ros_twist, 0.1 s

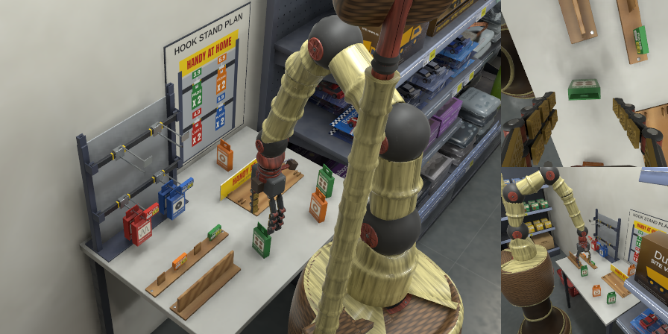R 452 11 146, 0 0 -100, 100 8 0, 79. Camera -554 788 1447, 61 -44 -66, -54 -84 6

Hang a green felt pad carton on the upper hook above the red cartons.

twist: {linear: {x: 0.006, y: 0.001, z: -0.132}, angular: {x: 0.00, y: 0.00, z: 0.00}}
gripper: {position: 0.070}
